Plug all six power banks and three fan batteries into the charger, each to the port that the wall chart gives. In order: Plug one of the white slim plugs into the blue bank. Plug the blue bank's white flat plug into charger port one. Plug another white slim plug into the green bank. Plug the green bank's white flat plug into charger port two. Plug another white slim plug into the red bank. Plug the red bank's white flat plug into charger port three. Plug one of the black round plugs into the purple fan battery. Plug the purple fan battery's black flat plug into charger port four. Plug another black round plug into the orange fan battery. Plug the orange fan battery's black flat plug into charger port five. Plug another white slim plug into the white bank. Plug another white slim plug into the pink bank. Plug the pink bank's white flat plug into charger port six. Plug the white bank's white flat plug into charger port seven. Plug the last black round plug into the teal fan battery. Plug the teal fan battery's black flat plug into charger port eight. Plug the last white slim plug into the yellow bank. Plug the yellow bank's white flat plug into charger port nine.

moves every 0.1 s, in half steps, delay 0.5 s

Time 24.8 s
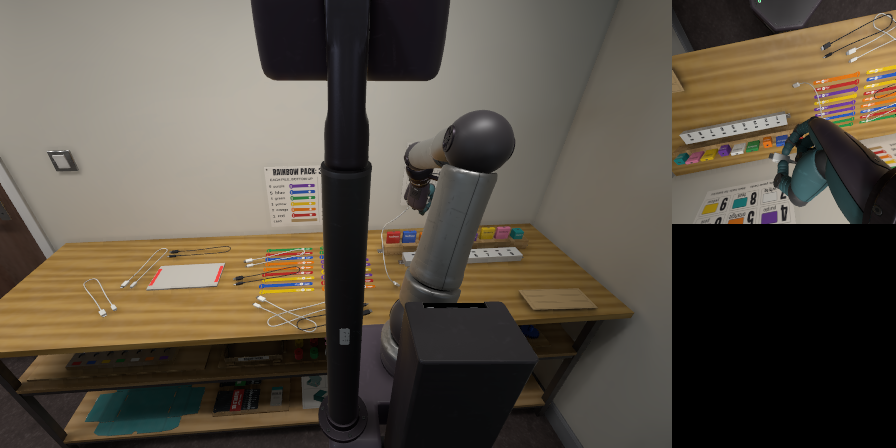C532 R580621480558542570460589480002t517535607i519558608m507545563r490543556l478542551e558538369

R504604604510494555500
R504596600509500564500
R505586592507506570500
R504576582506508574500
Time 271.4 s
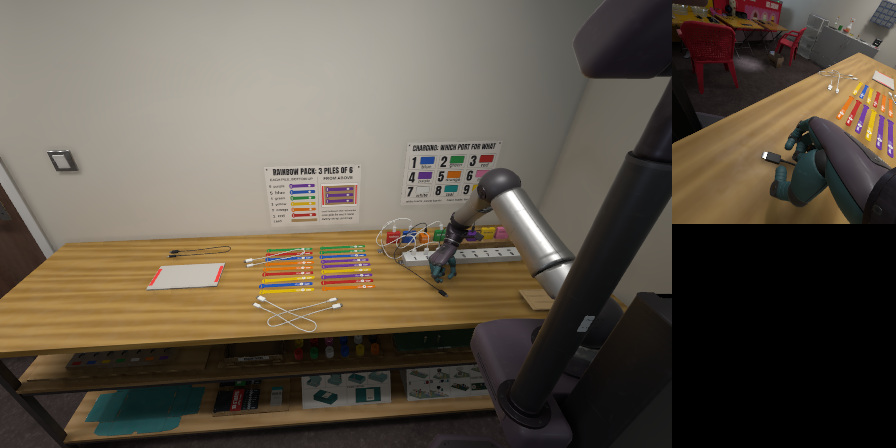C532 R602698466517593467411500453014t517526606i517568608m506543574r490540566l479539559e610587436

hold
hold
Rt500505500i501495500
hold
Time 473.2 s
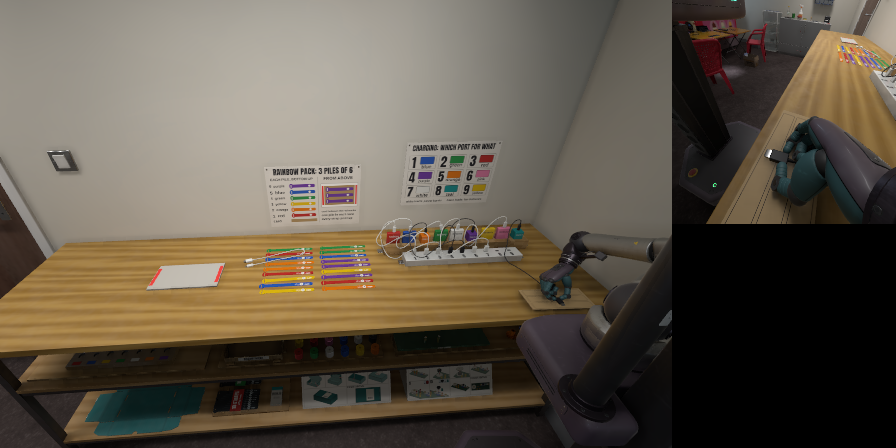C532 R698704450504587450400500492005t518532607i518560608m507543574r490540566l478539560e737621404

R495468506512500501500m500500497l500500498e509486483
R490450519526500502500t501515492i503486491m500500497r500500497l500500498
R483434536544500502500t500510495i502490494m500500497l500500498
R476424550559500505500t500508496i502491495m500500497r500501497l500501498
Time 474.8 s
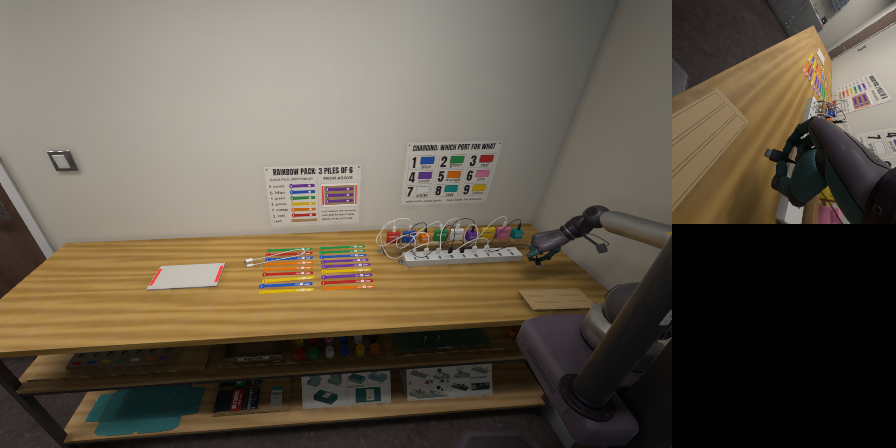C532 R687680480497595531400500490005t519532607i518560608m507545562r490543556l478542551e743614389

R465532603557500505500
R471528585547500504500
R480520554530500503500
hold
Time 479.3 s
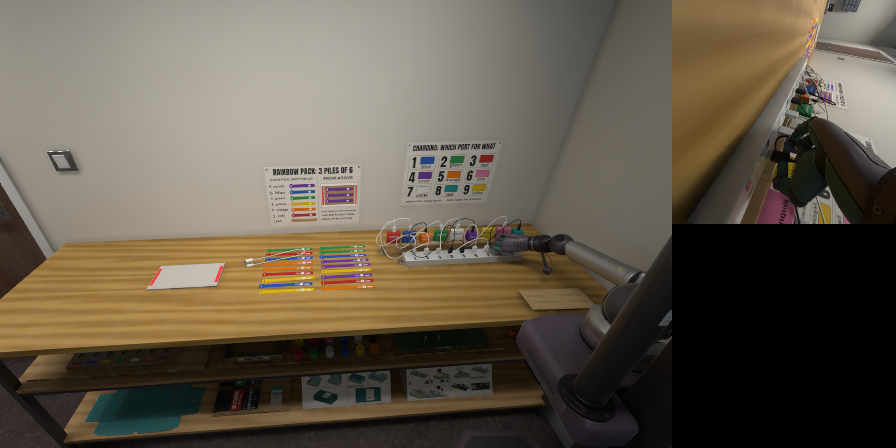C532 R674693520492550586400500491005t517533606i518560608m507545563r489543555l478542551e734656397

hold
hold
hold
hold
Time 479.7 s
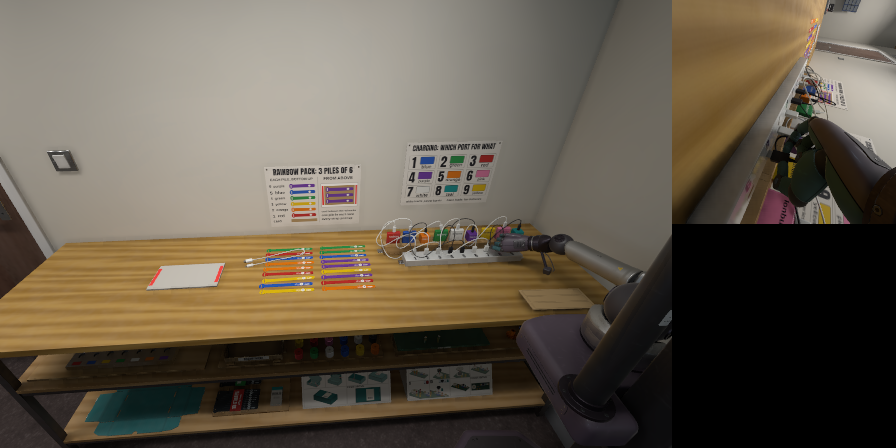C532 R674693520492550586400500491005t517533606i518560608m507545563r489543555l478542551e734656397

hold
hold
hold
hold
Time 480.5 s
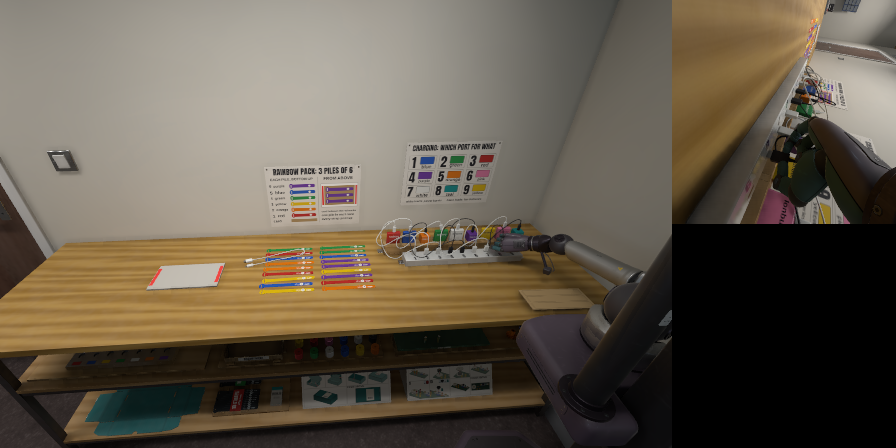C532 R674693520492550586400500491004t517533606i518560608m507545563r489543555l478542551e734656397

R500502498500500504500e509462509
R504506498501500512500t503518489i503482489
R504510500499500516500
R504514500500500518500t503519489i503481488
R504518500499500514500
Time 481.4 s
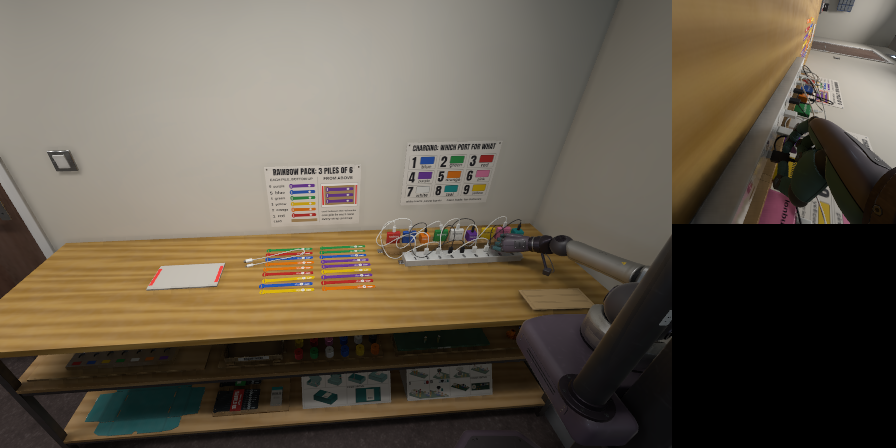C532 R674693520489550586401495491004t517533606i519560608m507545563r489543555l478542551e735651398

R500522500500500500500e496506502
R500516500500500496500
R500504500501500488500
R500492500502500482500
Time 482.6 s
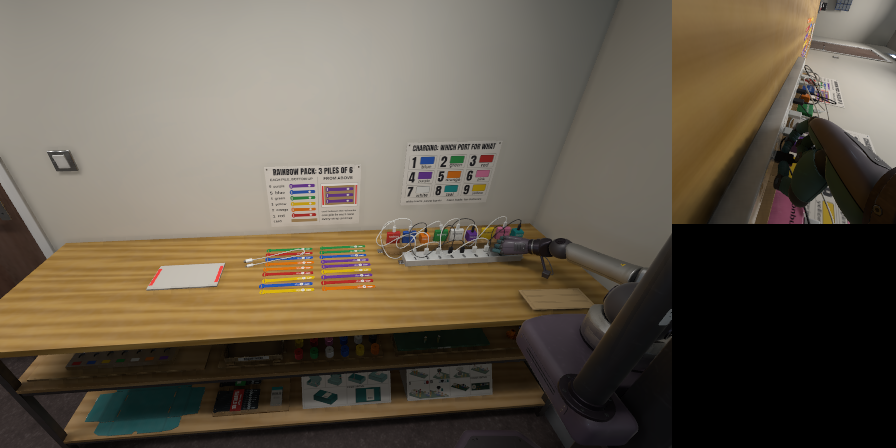C532 R674696520490550586401495491004t517533606i519561609m507545563r489543555l478542551e735651398

hold
hold
hold
hold
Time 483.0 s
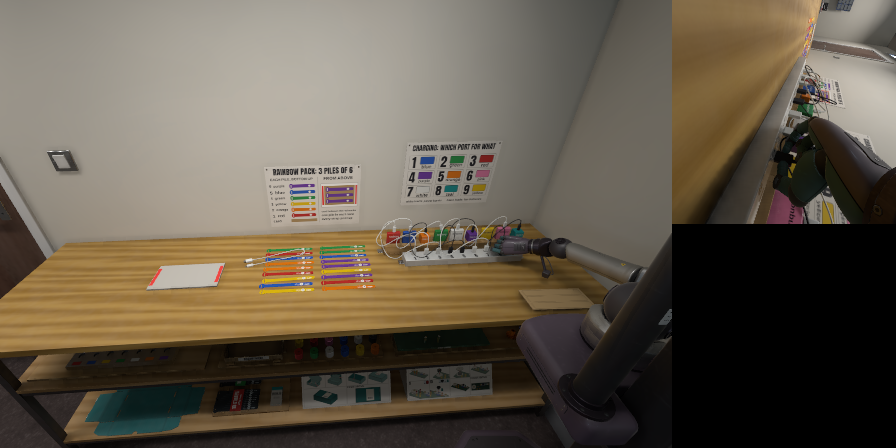C532 R674696520490550586401495491005t517533607i518560609m507545563r489543555l478542551e735651398

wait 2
Rt501517491i503484490
Rt500507497i501493497
Rt500499500i499501500
Rt500496501i498503500
Rt501494501i499505500
hold
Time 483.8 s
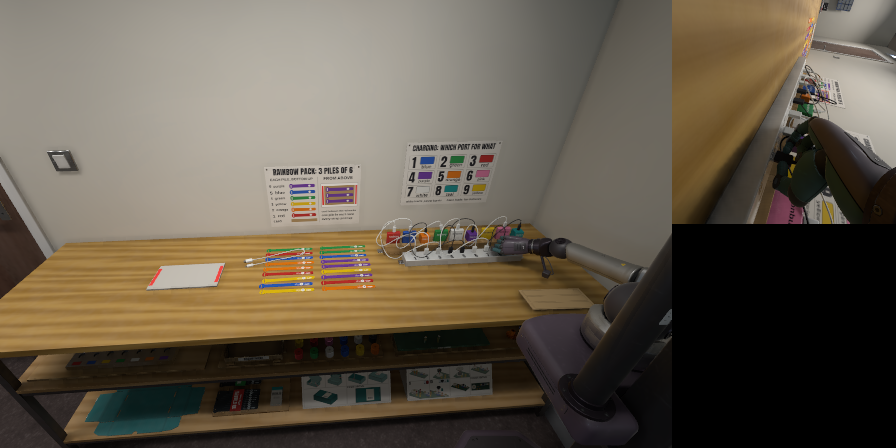C532 R674696520490550586401495491005t517533607i518560609m507545563r489543555l478542551e735651398

Rt500499499i499503499m500499503r500499502l500499501
Rt500501499i500501499m500499506r500498506l501497503
Ri500500499r500499504l500499504
Rm500500506r501497504l501499503
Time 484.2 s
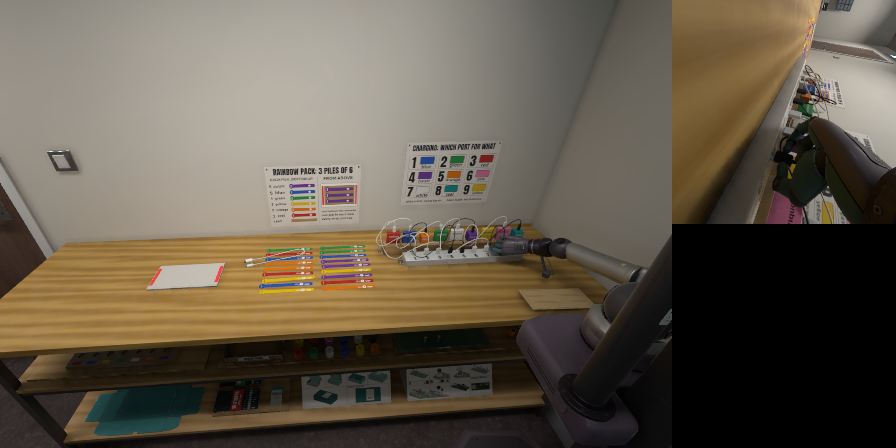C532 R674696520490550586401495491008t517531607i518563609m507545563r489543555l478542551e735651398

Rm500500505r500499505l501500505
R499492490m500500505
R498482478r500501503l501500504
R489466463498490496500r500500502l500500502
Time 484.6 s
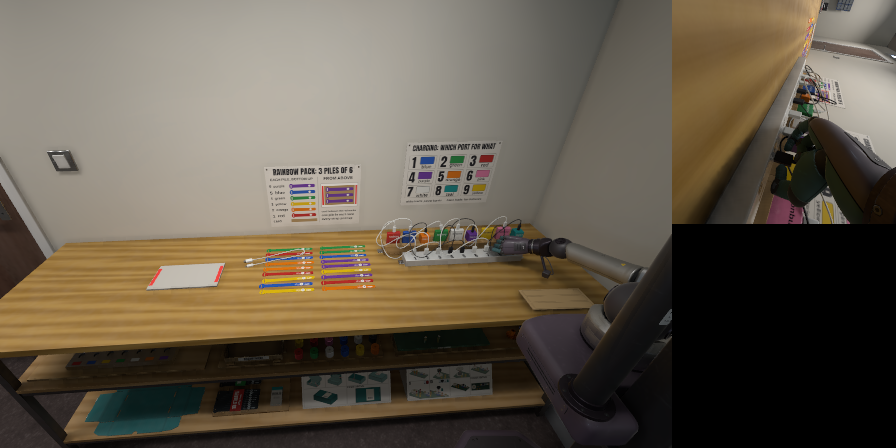C532 R674696520490550586401495491012t517528607i517566608m507544567r490541559l478540553e735651398

R472454448493478493500
R441442439489458487500
R410436435484440481500
R384436440484426475500
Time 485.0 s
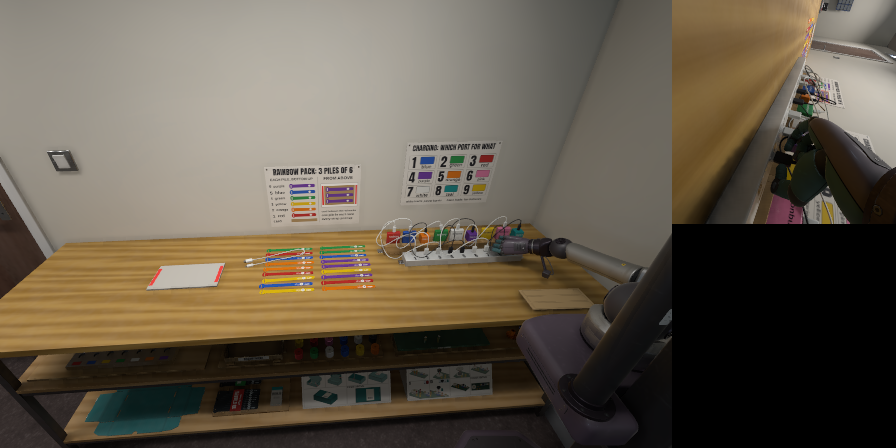C532 R674696520490550586401495491011t517529607i517566608m507544573r490540565l479539558e735651398

R373440445486418471500
R365446451487414469500
R364448455491414469500
R362448456495416466500
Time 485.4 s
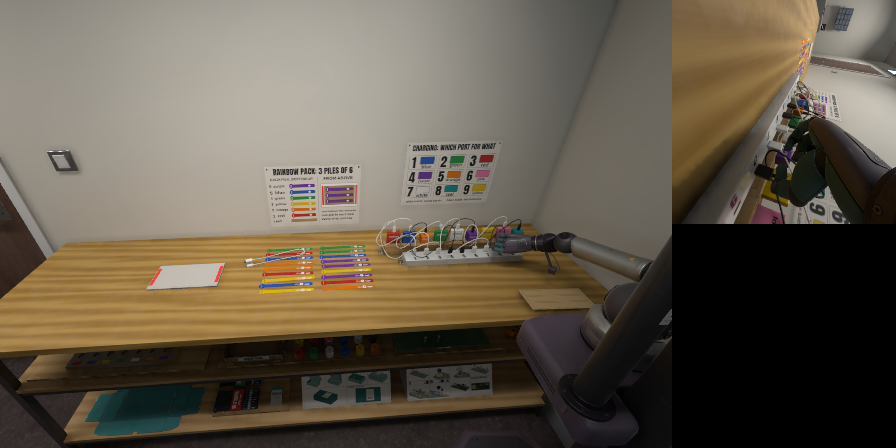C532 R669689512481553582403499477011t517529607i517566608m507544574r490540566l478539560e738644397

R360448456499416466500
R360448456503418466500
R358450458507418467500
R358450458511420469500
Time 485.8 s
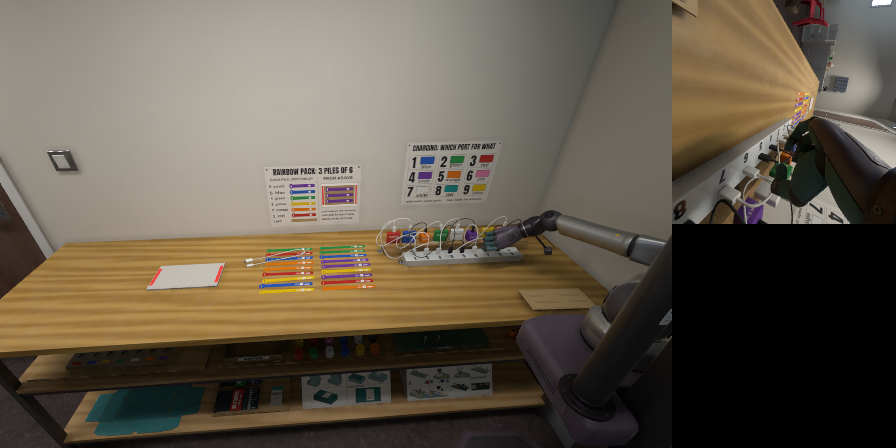C532 R648680503457564564422510438011t517529607i517566608m507544574r490540566l478539560e733630410

R358450456514420471500
R360450454518422474500
R360452456522422476500
R364452457524424478500
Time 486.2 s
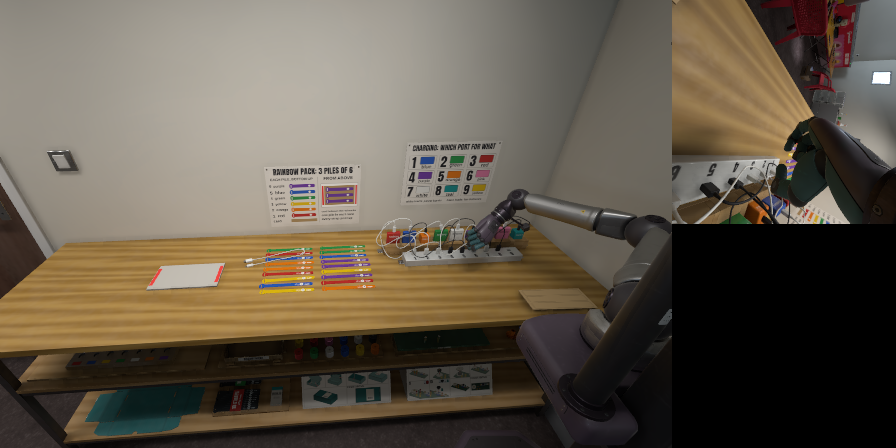C532 R626673495446573541461521410011t517529607i517566608m507544574r490540566l478539560e718619428

R368454461524424480500
R379456474525424482500
R395460487525424482500
R412466503525426482500
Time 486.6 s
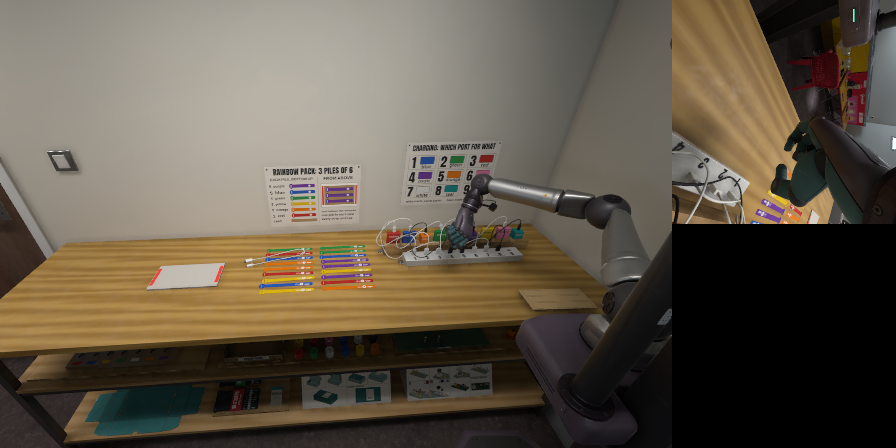C532 R603665488444580522506531405011t517529607i517566608m507544574r490540566l478539560e695610442

R429468516523426482500
R440472527525428482500
R449474534525428482500
R453474538529428485500
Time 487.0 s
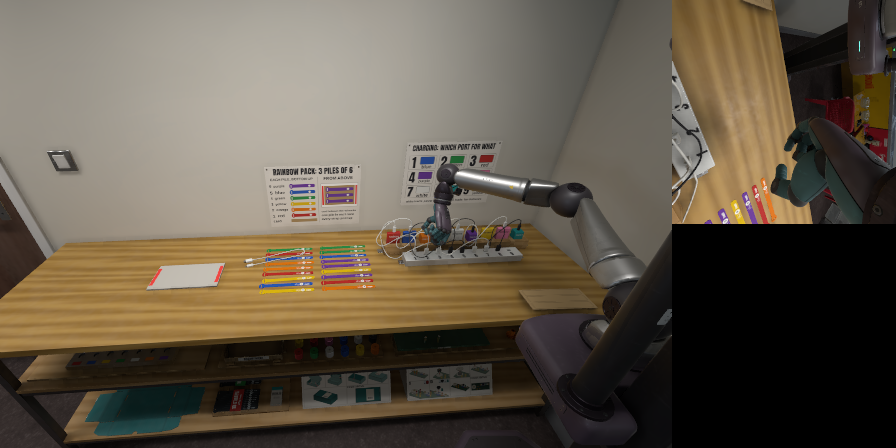C532 R583659482446584510548540422011t517529607i517566608m507544574r490540566l478539560e670603447

R455474540529428487500
R455474540531428491500
R457476540532428493500
R457476540534428499500
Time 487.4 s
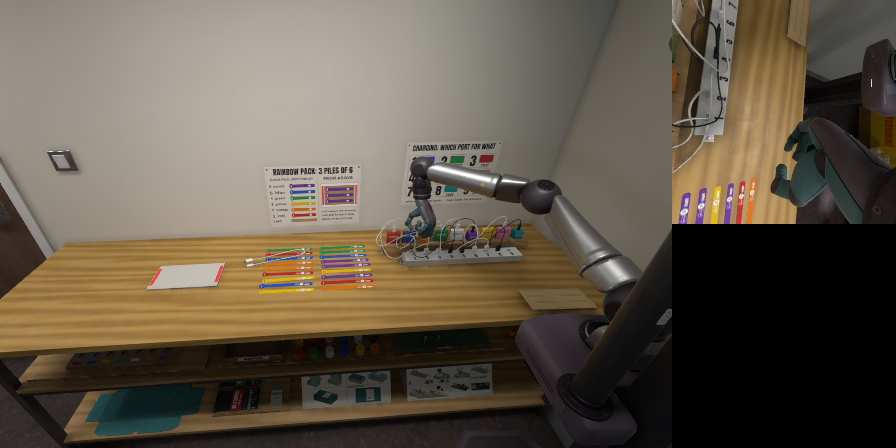C532 R571654485453588500578542453011t517529607i517566608m507544574r490540566l478539560e647600446

R457476542534426503500
R459476542533426507500
R459478542531426509500
R459478542529426514500
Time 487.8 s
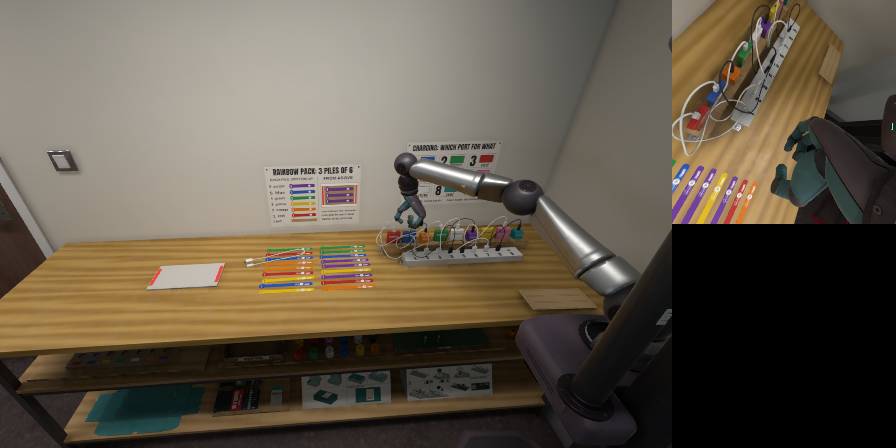C532 R563651491459591496591540494011t517529607i517566608m507544574r490540566l478539560e632598442

R459478542528426518500
R459476542526426522500
R459478542524426524500
R460478544522426526500
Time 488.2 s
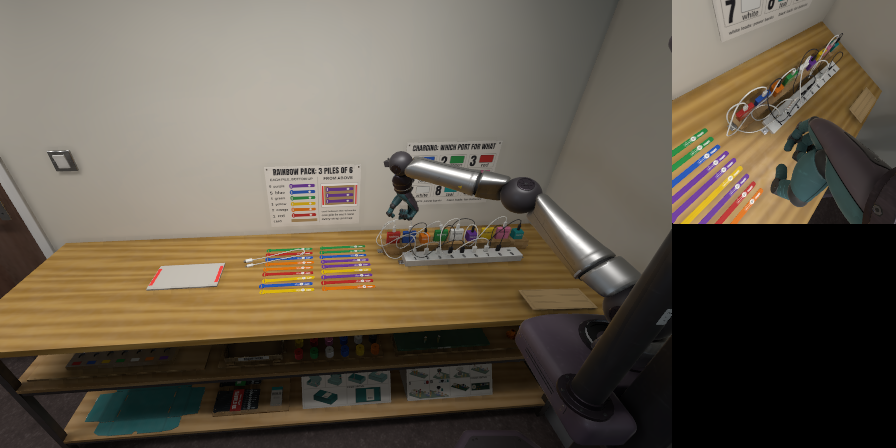C532 R556647498460592495584539537011t517529607i517566608m507544574r490540566l478539560e629595439

R462478543518428529500
R465480539514436529500
R473482532510446525500
R484488521506464518500
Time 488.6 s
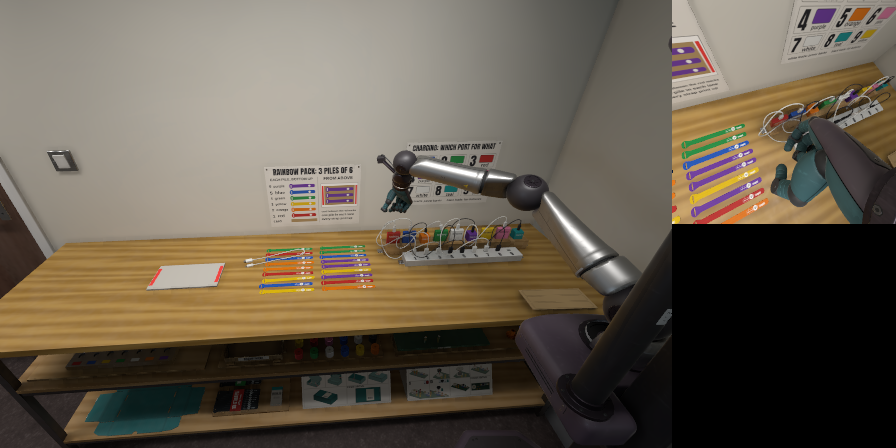C532 R549644504455589491558537572011t517529607i517566608m507544574r490540566l478539560e633594441

hold
R498496504
hold
hold
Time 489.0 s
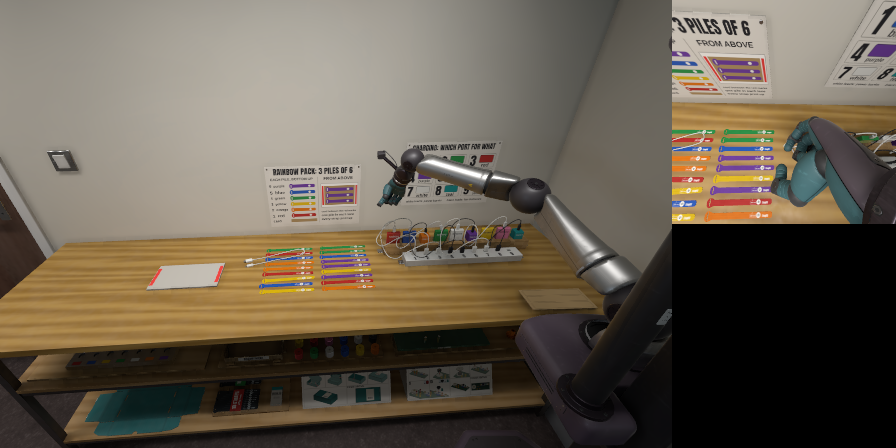C532 R542641510449583480521535591011t517529607i517566608m507544574r490540566l478539560e638597443

hold
hold
hold
R506496497
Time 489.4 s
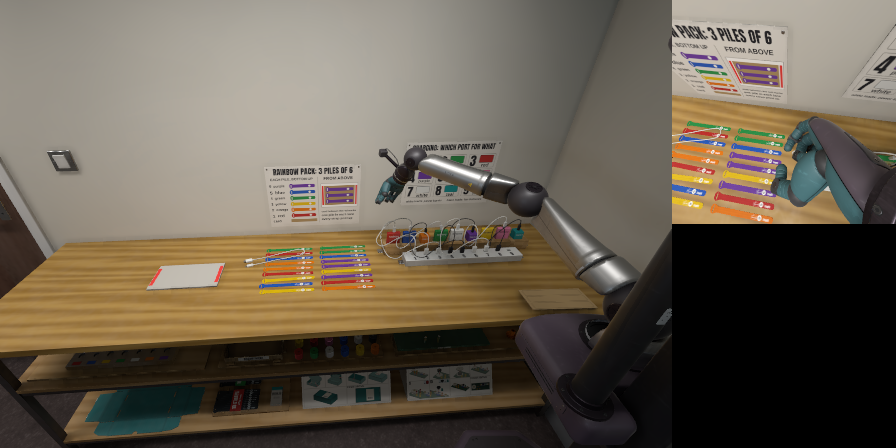C532 R540640512447581475508535593011t517529607i517566608m507544574r490540566l478539560e638601444

R508496497
hold
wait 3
B500501500
B499506500
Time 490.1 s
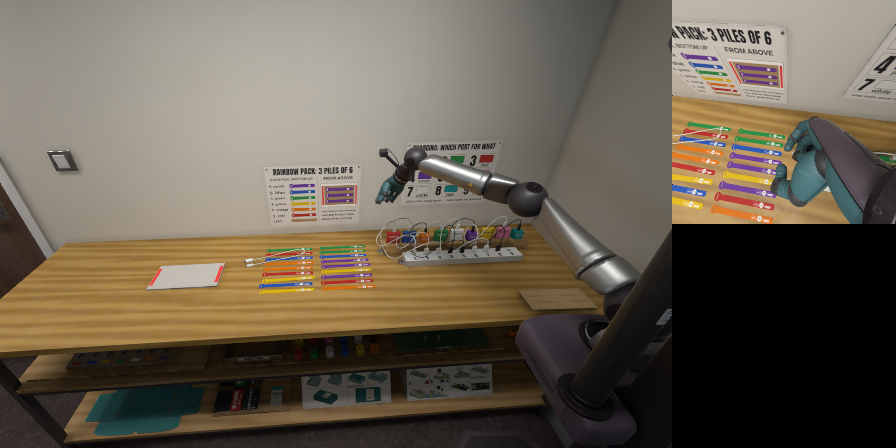C532 R541640513447581475508535593011t517529607i517566608m507544574r490540566l478539560e638601444

B499514500
B498522500
B497530500
B496538500
B496545501
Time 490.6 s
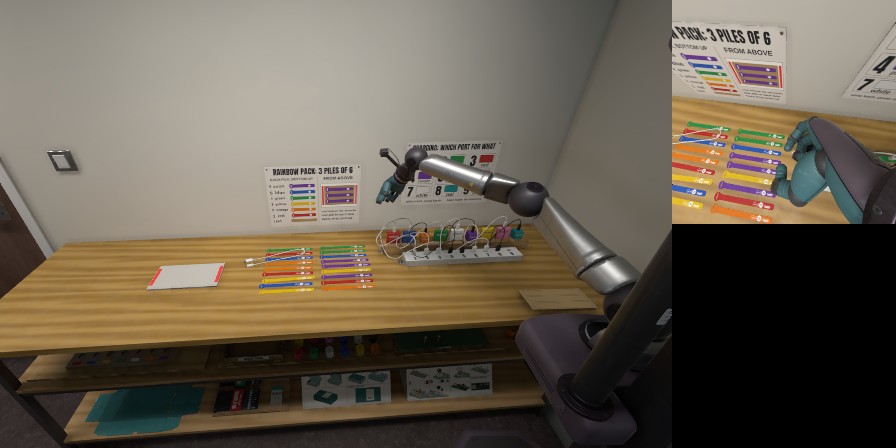C532 R541639513447581475508535593011t517529607i517566608m507544574r490540566l478539560e638601445

B495550501
B494555500
B494559500
B494563500
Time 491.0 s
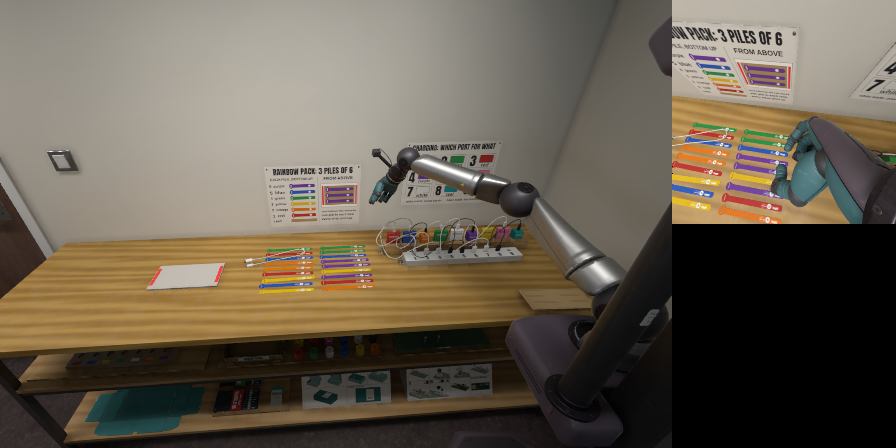C532 R532639512447581475508535593011t517529607i517566608m507544574r490540566l478539560e629601444

B494565501
B493567501
B493567501
B494566500
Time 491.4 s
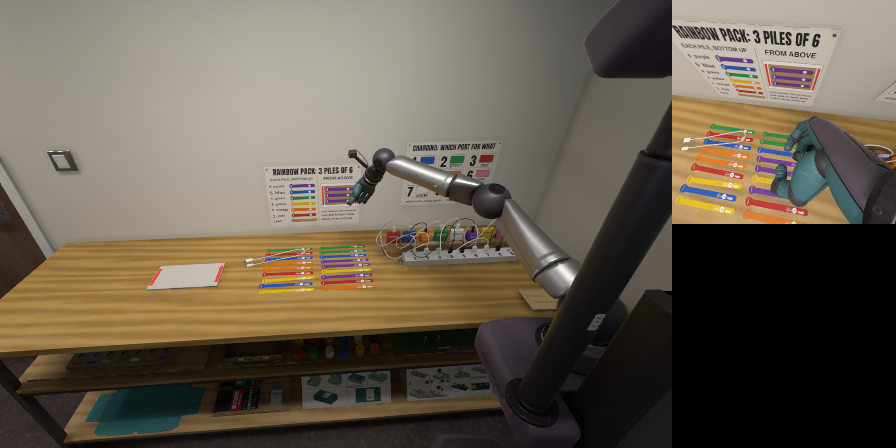C532 R511639510447581475508535593011t517529607i517566608m507544574r490540566l478539560e608601442

B494564500
B494561500
B494558501
B495553501
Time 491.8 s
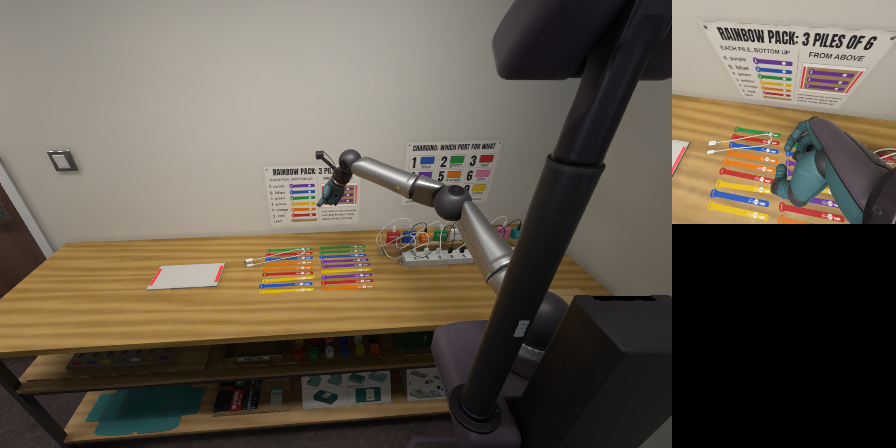C532 R482640507447581475508535593011t517529607i517566608m507544574r490540566l478539560e580601439

B496547500
B496541500
B496535500
B497527500
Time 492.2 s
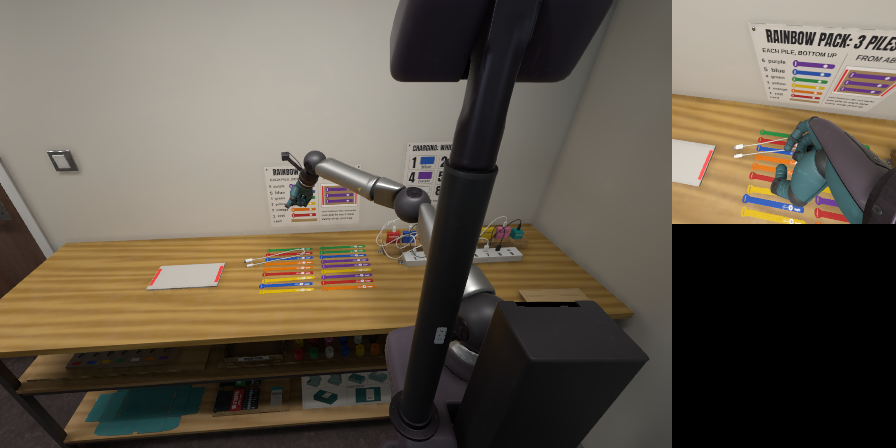C532 R454640504447581475508535593011t517529607i517566608m507544574r490540566l478539560e552601436

B498519500
B499511500
hold
hold
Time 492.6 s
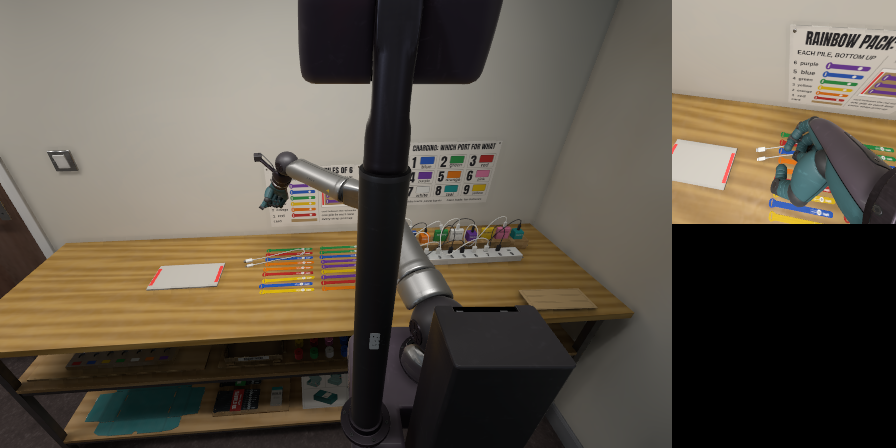C532 R433640502447581475508535593011t517529607i517566608m507544574r490540566l478539560e531601434

hold
hold
hold
hold
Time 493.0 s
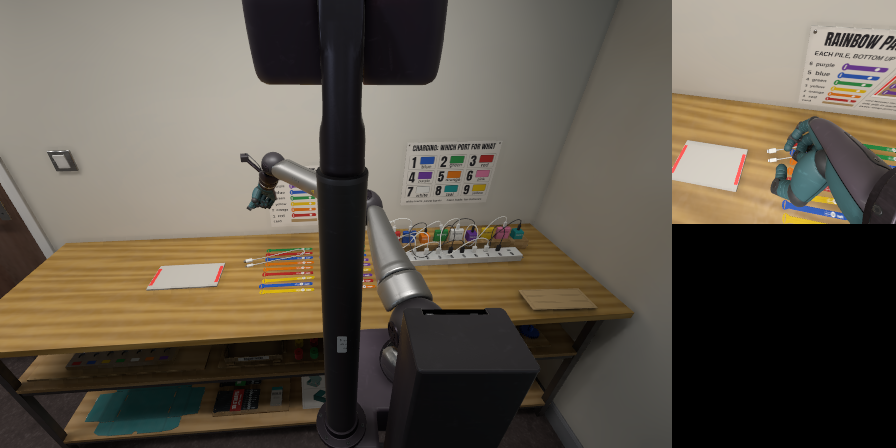C532 R424639501447581475508535593011t517529607i517566608m507544574r490540566l478539560e522601433

hold
R504524500506494500500t500502500i500497500
R504552502512486499500t500505498i501495498m500500499r500500499l501500499
R504594506520476498500t500502499i500499499m499500500r500501500l501500500
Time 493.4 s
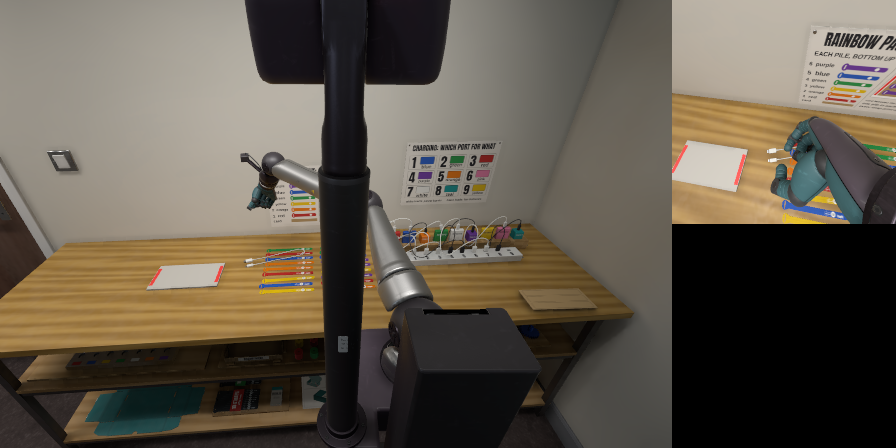C532 R424639501447581475508535593011t517529607i517566608m507544574r490540566l478539560e522601433

R505620510524470500500t501506497i501494497m500500499r500501499l500500499
R507640511528466502500t500498501i500501501m500500501r500500501l500500501
R507646511530464504500t500502499i500496499m500500499r500500499l500500499
R509650511531464506500t499497502i499503502m500500501r500500501l500500501
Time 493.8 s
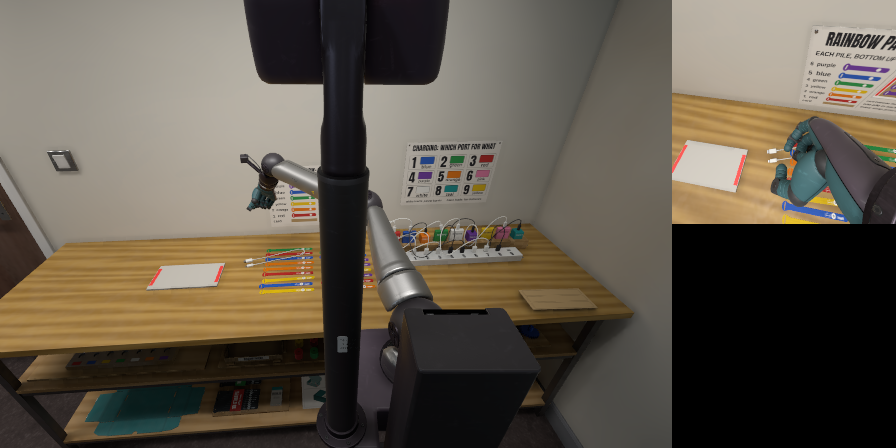C532 R424641501447581475507533594009t518530607i518564608m507544574r490540566l478539560e522601433

R507646511531464506500
R507630509527468506500t500498501
R507604507523474506500
R506566504514484505500
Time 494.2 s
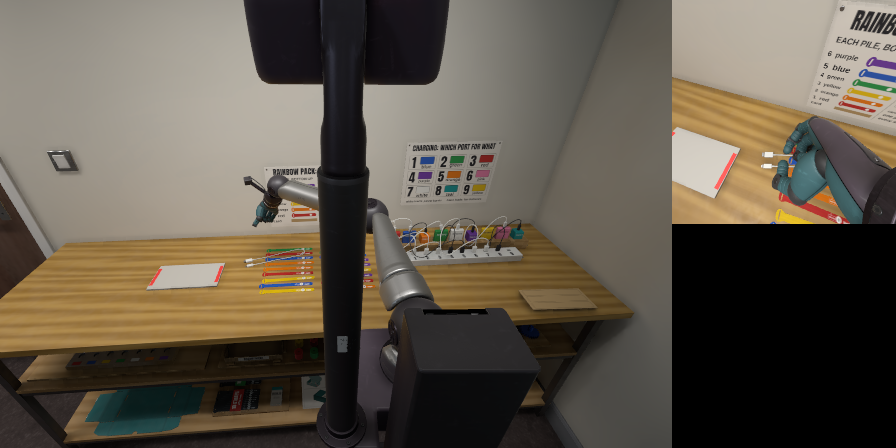C532 R425660503452585477491521597005t518533605i518561607m507544574r490540566l479539559e527609436

R504534502508492503500
hold
R502502498
hold
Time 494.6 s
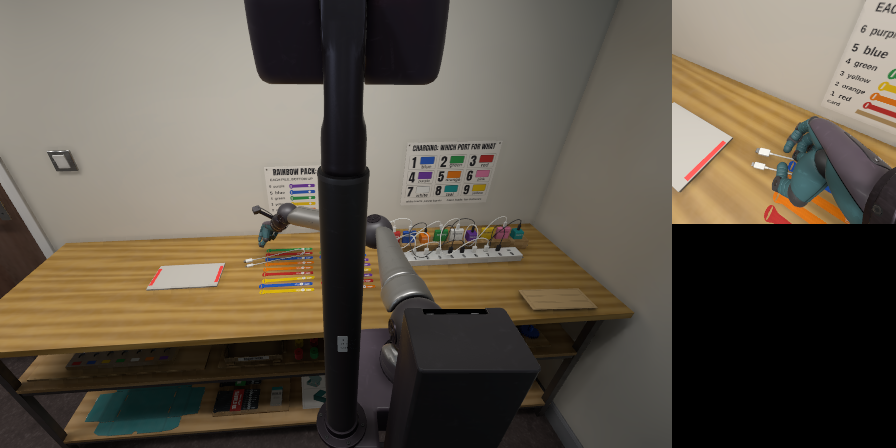C532 R425683505453587481472505596007t517531606i518563608m507544574r490540566l478539560e532623438

hold
R490508495504500502500
R477518492508498503500
R459534489512498505500
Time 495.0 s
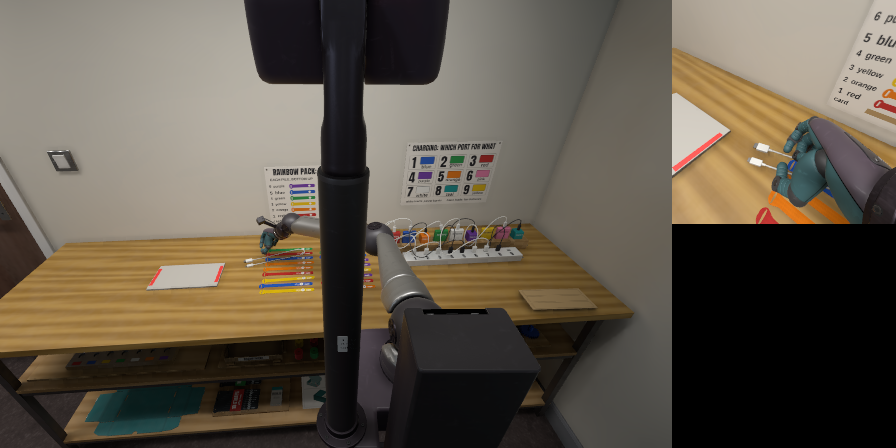C532 R426689506453587483467500594007t518531606i518563608m507544574r490540566l478539560e533630438

R447548488517498507500
R445560486517498507500
R451566488516498505500
R467564491512500503500
R481556493508500503500
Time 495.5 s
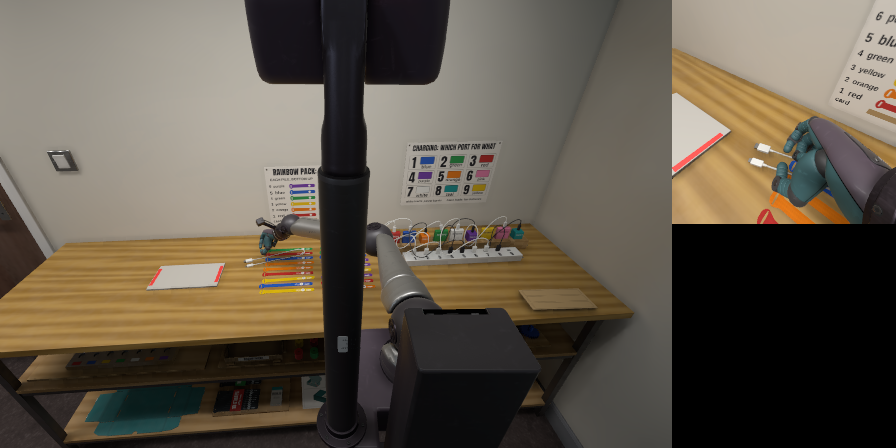C532 R424691506452587485467498594007t518531606i518563608m507544574r490540566l478539560e532631438

R493538491504496502500
R501520486502490502500
R508506479498480498500
R512500475494474496500
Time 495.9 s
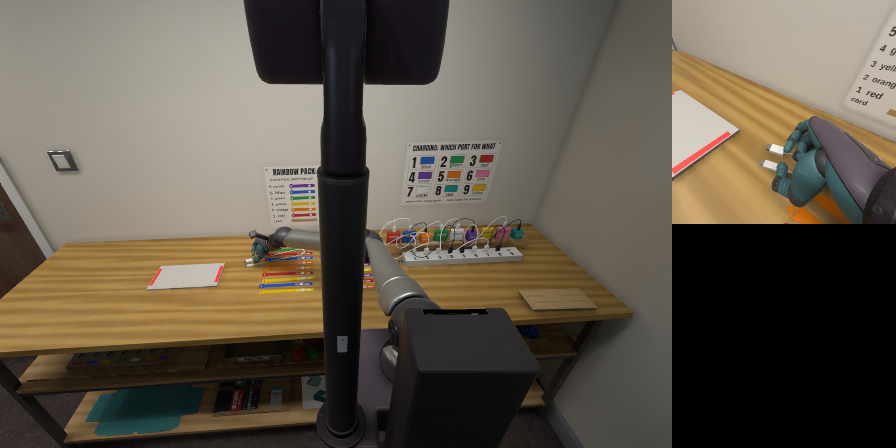C532 R416700504450586491466490593007t518531606i518563608m507544574r490540566l478539560e525636436

R508502477483476493500
R505504484477484490500
R501504490479490492500
hold
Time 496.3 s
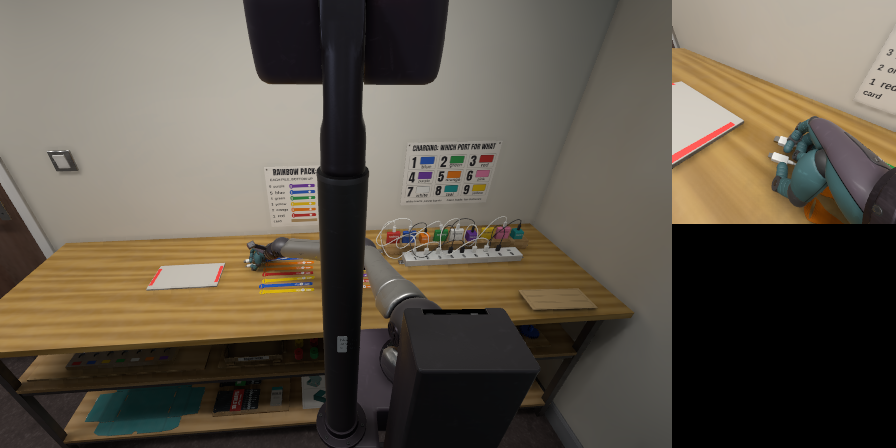C532 R413707503449586493464486592007t518531606i518563608m507544574r490540566l478539560e522640435

hold
R504500496498500498500
hold
Ri500499500
